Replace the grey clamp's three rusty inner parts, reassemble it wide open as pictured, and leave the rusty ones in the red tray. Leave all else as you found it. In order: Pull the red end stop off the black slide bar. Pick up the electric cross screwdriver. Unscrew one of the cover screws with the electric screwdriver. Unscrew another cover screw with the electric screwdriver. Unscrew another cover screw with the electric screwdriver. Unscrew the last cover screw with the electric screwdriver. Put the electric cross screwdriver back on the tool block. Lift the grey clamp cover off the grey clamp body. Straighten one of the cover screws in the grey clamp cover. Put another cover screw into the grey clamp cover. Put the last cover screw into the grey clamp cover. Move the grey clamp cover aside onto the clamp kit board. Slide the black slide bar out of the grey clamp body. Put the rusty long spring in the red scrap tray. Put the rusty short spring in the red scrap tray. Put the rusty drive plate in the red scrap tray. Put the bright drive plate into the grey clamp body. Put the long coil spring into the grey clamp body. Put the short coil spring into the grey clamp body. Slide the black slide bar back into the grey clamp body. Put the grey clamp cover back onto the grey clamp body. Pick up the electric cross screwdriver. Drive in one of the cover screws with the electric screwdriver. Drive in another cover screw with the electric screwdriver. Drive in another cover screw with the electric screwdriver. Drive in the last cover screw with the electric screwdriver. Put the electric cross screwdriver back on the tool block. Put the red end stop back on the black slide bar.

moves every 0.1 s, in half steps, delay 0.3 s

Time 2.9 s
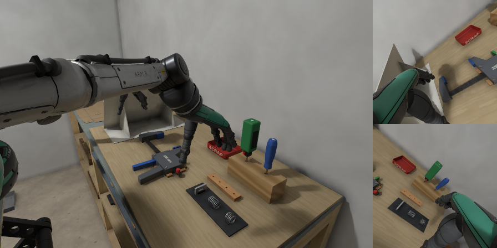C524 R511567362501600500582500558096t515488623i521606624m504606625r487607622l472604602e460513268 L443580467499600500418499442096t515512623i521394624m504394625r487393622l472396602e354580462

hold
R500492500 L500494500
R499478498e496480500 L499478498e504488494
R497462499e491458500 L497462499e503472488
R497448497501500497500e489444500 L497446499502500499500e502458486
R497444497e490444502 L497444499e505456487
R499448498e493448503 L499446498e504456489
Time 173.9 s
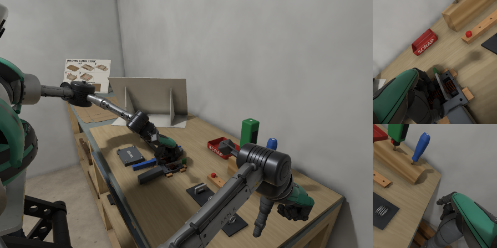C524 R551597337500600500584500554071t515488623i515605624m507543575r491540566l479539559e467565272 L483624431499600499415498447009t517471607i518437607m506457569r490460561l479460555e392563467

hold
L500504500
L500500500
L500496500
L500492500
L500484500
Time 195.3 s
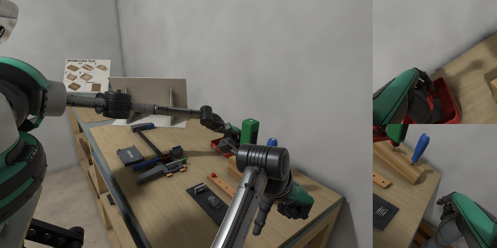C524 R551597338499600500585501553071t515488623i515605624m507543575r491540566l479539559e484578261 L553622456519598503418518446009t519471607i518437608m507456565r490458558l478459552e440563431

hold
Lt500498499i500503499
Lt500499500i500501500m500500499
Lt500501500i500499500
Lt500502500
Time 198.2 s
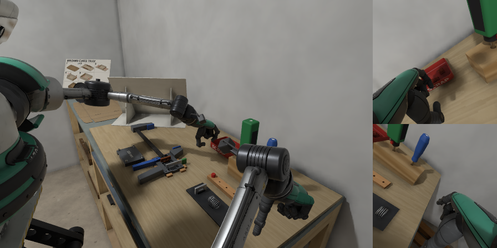C524 R551597338499600500585501553071t515488623i515605624m507543575r491540566l479539559e484578261 L520610443510599502419509442022t516478606i517427607m507457574r490460565l479461559e413558453

L399504479498504510500
L403504480498504510500
L413506482499504507500
L442518487
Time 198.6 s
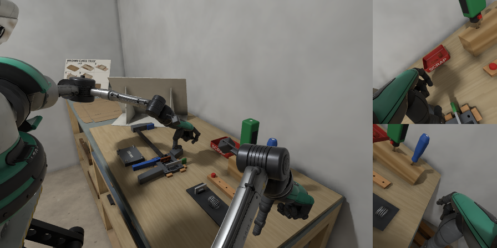C524 R551597338499600500585501553071t515488623i515605624m507543575r491540566l479539559e484578261 L498610439505600501417505445029t516484607i516422607m507457575r490460566l479461560e396555458

L469528494
L490522498
L498510501499500503500
hold
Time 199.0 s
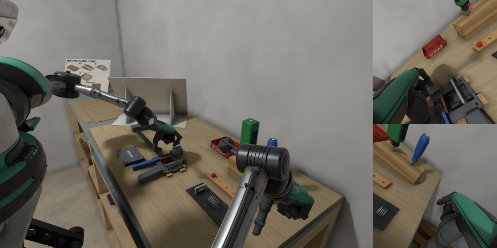C524 R551597338499600500585501553071t515488623i515605624m507543575r491540566l479539559e484578261 L481612435501600501416502446029t516484607i516422607m507457575r490460566l479461560e383552460

hold
hold
hold
L500516500
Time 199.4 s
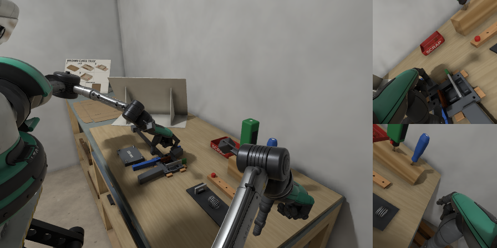C524 R551597338499600500585501553071t515488623i515605624m507543575r491540566l479539559e484578261 L480615435500600500416500446029t516484607i516422607m507457575r490460566l479461560e382552460

L500532500
L499536498
L498528501e504500500
L498516501
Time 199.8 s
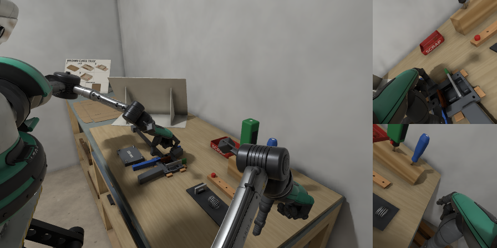C524 R551597338499600500585501553071t515488623i515605624m507543575r491540566l479539559e484578261 L480617435500600500416500446029t516484607i516422607m507457575r490460566l479461560e382552460

L500504500500500500500
hold
Lt500498500i500503501
Lt501495499i500505500
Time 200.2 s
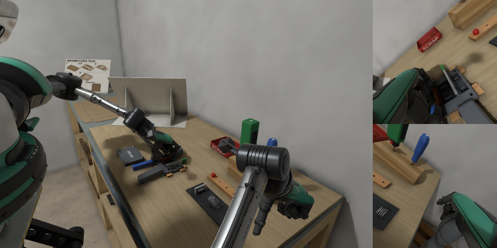C524 R551597338499600500585501553071t515488623i515605624m507543575r491540566l479539559e484578261 L480622435500600500416500446029t516484607i516422607m507457575r490460566l479461560e384553459

hold
Lt501497500i500501500
Lt500499500i500502499m500500499r500500499l500500499
Lt500497500i501504499m500500497r500500497l500500497
Lt500497499
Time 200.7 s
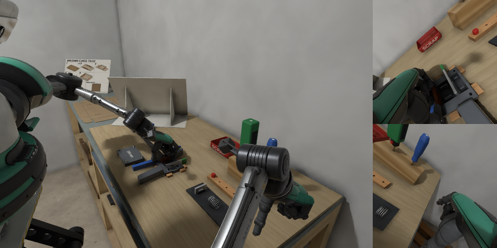C524 R551597338499600500585501553071t515488623i515605624m507543575r491540566l479539559e483578261 L479622435500600500415500447025t516481606i516425608m507457575r490460566l479461560e384553459

Li501504499m500500497r500500497l501500497
Lt500496499m500500497r500500497l501499498
Li500504499m500500497r500500497l501499498
Lm500500497r500500497l500500498
hold
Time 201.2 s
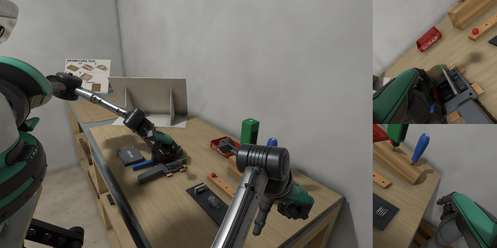C524 R551597338499600500585501553071t515488623i515605624m507543575r491540566l479539559e483578261 L479622435500600500416500447024t516481606i517426607m507457571r490460563l479461557e384553459

Lm500500497r500499498l500499498
hold
hold
L500496500m500499498r500499499
L500494500
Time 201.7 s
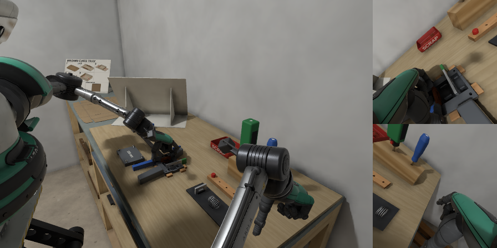C524 R551597338499600500585501553071t515488623i515605624m507543575r491540566l479539559e483578261 L479622435500600500415500447024t516480606i516426607m507456567r490460559l479460554e384553459

L500492500
L500490500
L500484500
L500476500
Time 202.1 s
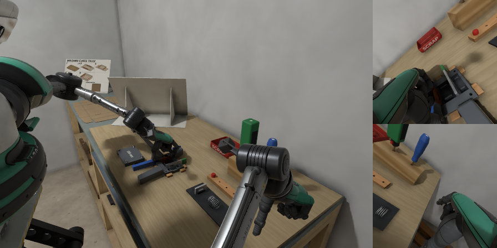C524 R551597338499600500585501553071t515488623i515605624m507543575r491540566l479539559e483578261 L479621435500600500415500447024t516480606i516426607m507455564r490458558l479459553e384553459

L501462502
L507452506
L531458517501500497500
L560470530500500496500
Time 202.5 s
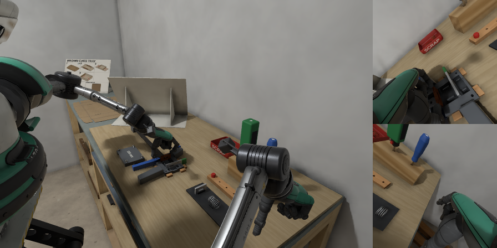C524 R551597338499600500585501553071t515488623i515605624m507543575r491540566l479539559e483578261 L479617435500600500416500447024t516480606i516426607m507455564r490458558l479459553e383552460

L581484545501500493500
L591494552500500491500
L596500554502500490500
L595500552502500490500e565512489
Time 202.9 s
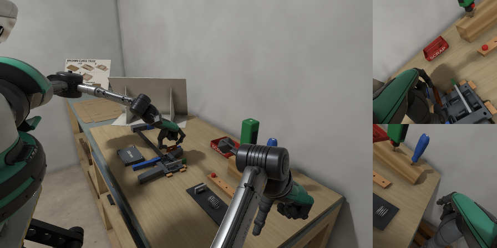C524 R551597338500600500585500553071t515488623i515605624m507543575r491540566l479539559e483578261 L488610439502600500416502447024t516480606i516426607m507455564r490458558l479459553e386551460

L595498552502500490500
L593498553504500489500
L587500549504498489500
L581500545502498490500
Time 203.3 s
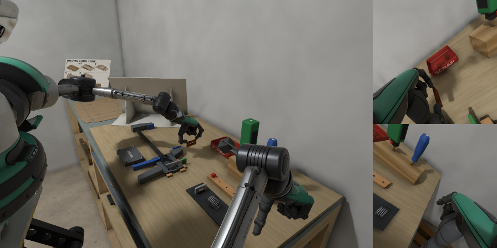C524 R551597338499600500585501553071t515488623i515605624m507543575r491540566l479539559e483578261 L508610450508600501416507447024t516480606i516426607m507455564r490458558l479459553e399555458

L576500543502500490500
L573500540503500492500
L568504540503498492500e562500466
L564510535503498492500
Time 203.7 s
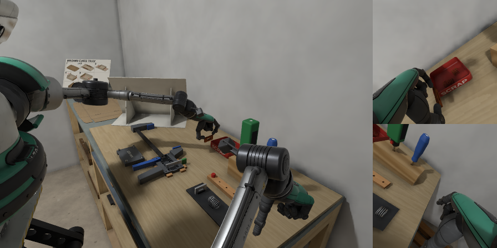C524 R551597338499600500585501553071t515488623i515605624m507543575r491540566l479539559e483578261 L527610460513599502416512446024t516480606i516426607m507455564r490458558l479459553e413558453

L546526525
L526542515503500497500
L510546509
L502542504
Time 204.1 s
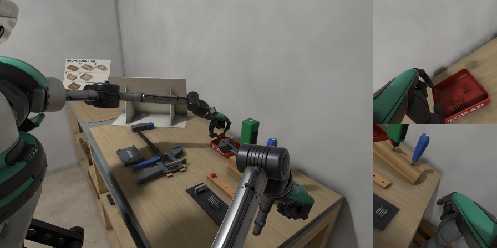C524 R551597338499600500585501553071t515488623i515605624m507543575r491540566l479539559e483578261 L541611468518598503417516446024t516480606i516426607m507455564r490458558l479459553e426558446

L500526500
hold
hold
hold
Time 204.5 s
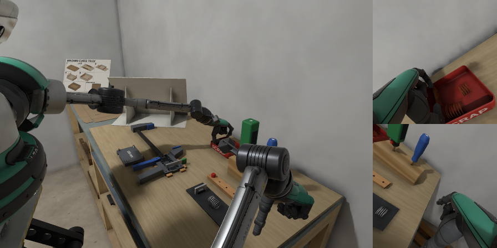C524 R551597338499600500585501553071t515488623i515605624m507543575r491540566l479539559e483578261 L543619469519598503417518447024t516480606i516426607m507455564r490458558l479459553e431561441

hold
Lt501498499
Lt500499500i500501500
Lt500501500i500499500
L498514501t499502500
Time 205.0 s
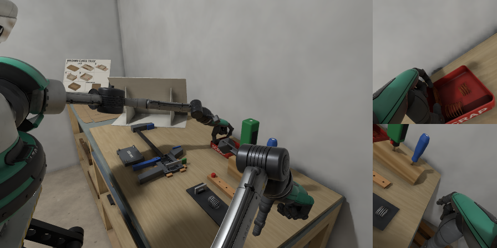C524 R551597338499600500585501553071t515488623i515605624m507543575r491540566l479539559e483578261 L543619469518598503417517446024t516480606i516426608m507455564r490458558l479459553e432561440

Lt499503501i500498500
Lt499504502i499497500
Lt499505503i499497501
Lt500506503
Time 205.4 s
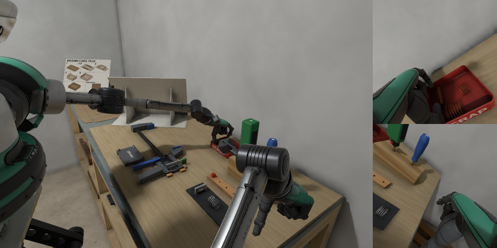C524 R551597337499600500585501553071t515488623i515605624m507543575r491540566l479539559e483578261 L543619469518598503417517446024t515480606i516425608m507455564r490458558l479459553e432561440

Lt500506502
Lt500506501
hold
Lt499504500i500499500
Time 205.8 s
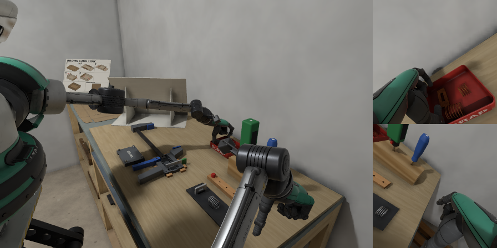C524 R551597337499600500585501553071t515488623i515605624m507543575r491540566l479539559e483578261 L544619469518598503417517446029t515483609i516422609m507455564r490458558l479459553e432561440

L496510500
L496492500
L494470501i500498500
L482450493t499502499m500500501
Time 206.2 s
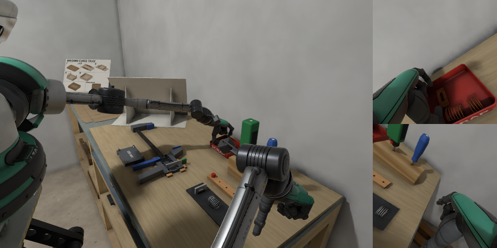C524 R551597338499600500585501553071t515488623i515605624m507543575r491540566l479539559e483578261 L544619469518598503417517446031t516485609i516422608m507455564r490458558l479459553e432562440

L464448479499500503500t500498499i500499501m500501505r500500503l500501503
L440466463498500505500t501498499m500501507r500500504l500501504e437482546
L424484448499502507500m500501507r500501503l500501503e428486545
L422496432500506509500i500501500m500500505r500500502l500500502e433492536
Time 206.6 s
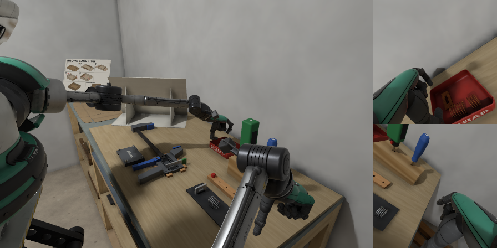C524 R551597338499600500585501553071t515488623i515605624m507543575r491540566l479539559e484578261 L541612468518598504417517446034t514487609i516421608m507456565r490458558l479459553e428560444

L432494416500512509500r500500502l500500502e448494525
L447492405500518509500e462492517
L456490401500524509500r499500502l500500502
L465488402501526508500m500500501r499500502
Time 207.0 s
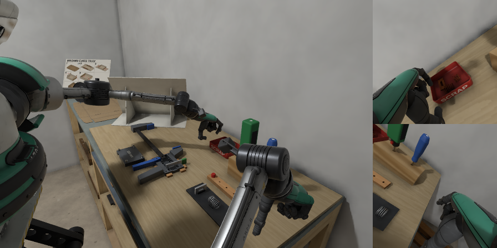C524 R551597338499600500585501553071t515488623i515605624m507543575r491540566l479539559e484578261 L526609456514599503415514448032t515486608i516421609m507457573r490459562l478460557e415557452

L469490406501524506500r500500502
L477492423501518506500r500501501l501501501
L483494446500512504500r500501501
L491496471
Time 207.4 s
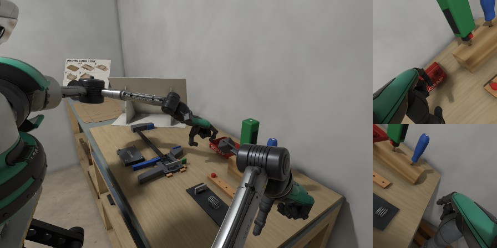C524 R551597338499600500585501553071t515488623i515605624m507543575r491540566l479539559e484578261 L517606436510599503408511463032t515486608i516421609m507457574r490459565l478460559e409556455

hold
L499500498500502500500
hold
hold
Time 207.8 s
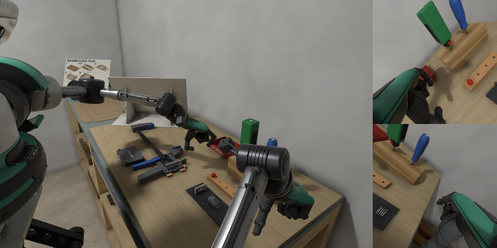C524 R551597338499600500585501553071t515488623i515605624m507543575r491540566l479539559e484578261 L514605427508600503405509470032t515486608i516421609m507457574r490460566l479461560e409556455

hold
R500500496 L503500497 B500501501
R502500490 L507498490 B499502502
R506500484500502500500 L511498486500502500500 B499504504
R507498477 L513498481 B499506506
R509498472500504500500 L517500475500504500500 B499508507
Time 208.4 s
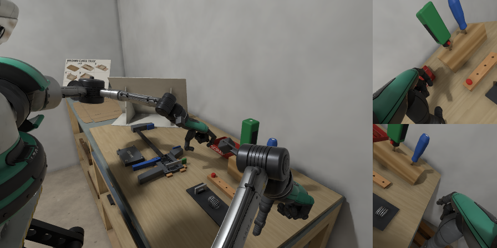C524 R551597338499600500585501553071t515488623i515605624m507543575r491540566l479539559e484578261 L514605427508600503405509470032t515486608i516421609m507457574r490460566l479461560e409556455

R510500467500504500500 L522500471 B498509508
R511500460500504500500 L524500465500504500500e533498485 B497510510
R513500455500504500500 L526498460500504500500 B497512511
R515498450500506500500 L529498457500506500500 B497513512
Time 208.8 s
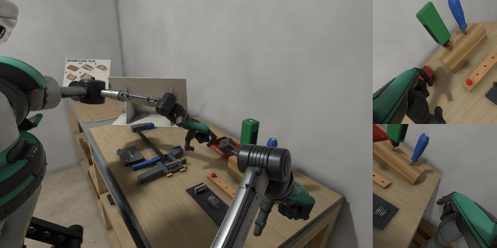C524 R552597337499600500585500553071t515488623i515605624m507543575r491540566l479539559e483577261 L514605427508600503405509471032t515486608i516421609m507457574r490460566l479461560e409557456

R516502447498506501500 L532502455500506500500 B497514513
R517500444500506500500 L536500453500506500500 B497515514
R518500442500506500500 L536498449499506498500 B497516515
R517500440500506500500 L535498447499506498500 B496516516
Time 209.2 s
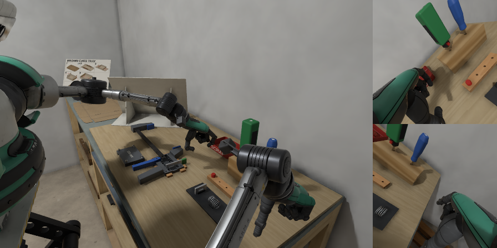C524 R551597337499600500585500553071t515488623i515605624m507543575r491540566l479539559e480576263 L514605426508600503405508471032t515486608i516421609m507457574r490460566l479461560e410558457

R518500437500506500500 L535500445500506500500 B496516516
R518498437500506500500 L537498444500506500500e546498471 B496517515
R519500439500506500500 L539498445500506500500e545496469 B496517515
R520500441498506501500 L538500448499506498500e543498468 B496516515
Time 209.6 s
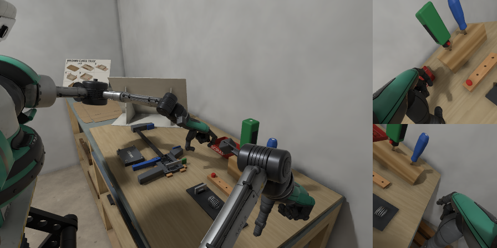C524 R552597337499600500585501553071t515488623i515605624m507543575r491540566l479539559e477574265 L515605427508600502405508471032t515486608i516421609m507457574r490460566l479461560e410559457

R518498442500506500500 L534498450499506498500 B496515515
R516500443500506500500 L533498450502506499500 B497515514
R515500445500506500500 L532498453502506499500 B497514513
R516500451500506500500 L530500458 B497513512
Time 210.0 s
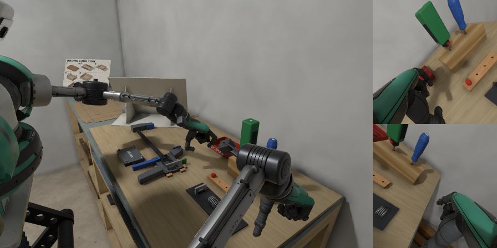C524 R551597337500600500585500553071t515488623i515605624m507543575r491540566l479539559e473572268 L514605427508600502405508471032t515486608i516421609m507457574r490460566l479461560e411559457

R514502457 L527500462500504500500 B497512512
R513500459500504500500 L524498465500504500500 B498511510
R511500465498504501500 L522498471499504498500 B498509509
R509500472 L517500475 B498508507
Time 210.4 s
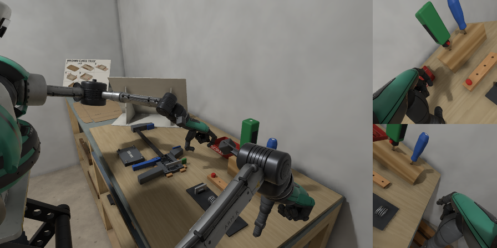C524 R551597337499600500585500553071t515488623i515605624m507543575r491540566l479539559e470569270 L514605427508600503405508471032t515486608i516421609m507457574r490460566l479461560e410559456

R506500480500502500500 L513500481500502500500 B498506506
R504500485 L510500487 B499504504
R502498490 L505498491 B500502502
R502500495
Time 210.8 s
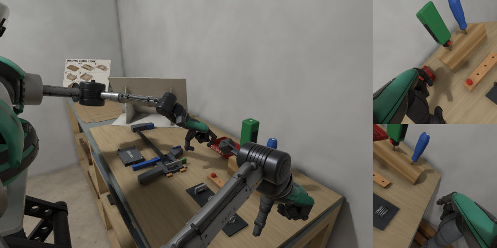C524 R551597338499600500585501553071t515488623i515605624m507543575r491540566l479539559e468567272 L514605427508600502405509471032t515486608i516421609m507457574r490460566l479461560e409559455

hold
hold
hold
hold
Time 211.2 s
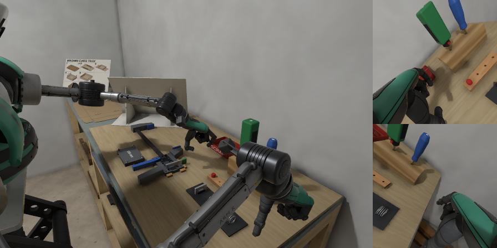C524 R551597338499600500585501553071t515488623i515605624m507543575r491540566l479539559e467567273 L514605427508600502405508470032t515486608i516421609m507457574r490460566l479461560e409559454

Lt501501502i500498503m499500502
Lt502507510i501490512m499497518
Lt501516515i502481515m498481539
Lt498522511i504481510m500448545
Lt500518505i506489504m501446531
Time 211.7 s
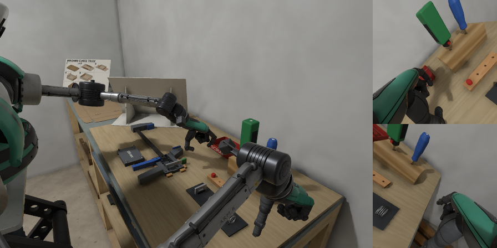C524 R551597338499600500585501553071t515488623i515605624m507543575r491540566l479539559e467567273 L514605427508600502405508470033t516486610i516419612m506457576r490460566l479461560e409559454

Lt500511500i506496501m502459510
Lt499504499i504496499m501481500
hold
hold
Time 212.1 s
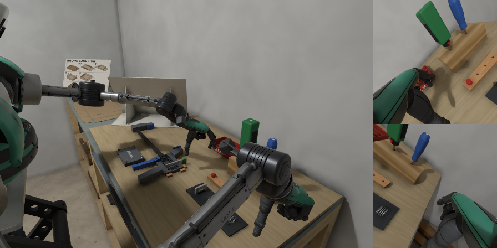C524 R551597338499600500585501553071t515488623i515605624m507543575r491540566l479539559e467567273 L514605427508600502405508470093t516510624i521397625m506405626r490460566l479461560e409559454

hold
Rt500504501i500496501 L499500492500508500500t500490502i500503500m500505500
Rt500509501i500490501 L499500483501518502500t500484502i500509500m500510500
Rt500511501i500488501 L499500474501526502500t500483501i500509500m500512500
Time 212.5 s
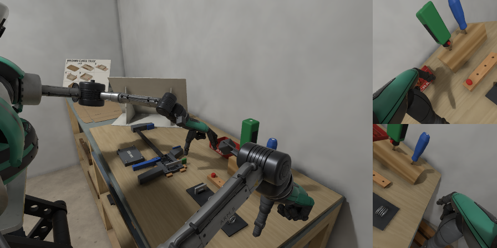C524 R551597338499600500585501553071t515488623i515605624m507543575r491540566l479539559e467567273 L514605427508600502405508470096t515512623i523397625m506393625r490460566l479461560e409559454

Rt500511500i500491499 L499498468501532502500t500488500i500506499m500512500
Rt500511494i500490490 L498500466501536502500t500489500i500507499m500512500
Rt500512488i500489484 L497500464501536502500t500487500i500510500m500512500
Rt501512483i501490484 L497502464499536503500t500486500i500510500m500512500
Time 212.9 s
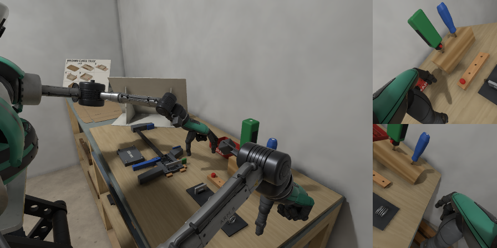C524 R551597338499600500585501553054t515498624i515592626m507543575r491540566l479539559e467567273 L514605423507600502402507484074t515495625i523408626m506405625r490460566l479461560e409559454

Rt501509487i501491491 L497502464499538503500t500490500i500511500m500512500
Rt501511493i501491497 L498500466501538502500t500498500i500511500m500512500
Rt500506498i501496498m500500499 L498500466501536502500t500498500i500511500m500505500
Rt500501500i500499500 L497500464499536503500t500498500i500506500m500505500
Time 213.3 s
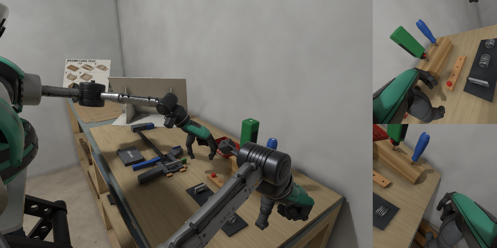C524 R551597338499600500585501553031t516514610i516578609m507543575r491540566l479539559e467567273 L513606415506600500401505511046t515480625i523418626m506420625r490460566l479461560e409560454

Rt500501500i500499500 L499500463499536503500t500496499i500502499m500502499
Rt500502500i500498501 L499502463501538502500t501487497i500506498m500508498r500500498l500499498
Rt500503500 L497502464501538502500t500498500i500502500m500501500r501500500l500500499e516496477
Rt500506498i501493498m500500499r499500499l500500499 L497502464501536502500t501494499i500504500m500503500r500500499l500500499
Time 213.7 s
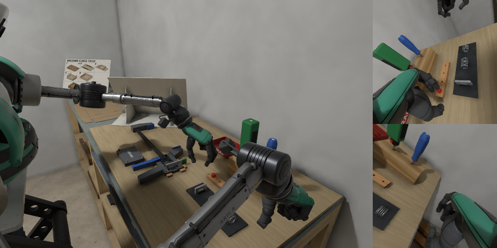C524 R551597338499600500585501553022t516521607i517572607m507543574r491540566l479539559e467567273 L513606408504600499407504537032t515477625i523430626m506429625r490460566l479461560e411560451

Rt500501500i500499500m500500501r499500500l500500501 L498500466501536502500t500506501i500497501m500497501r500500501l500500501
Ri500502500m500500501l500500501 L497500464499538503500t500505501
Rr500500501 L497502464501538502500
L497504464502536504500e523488459
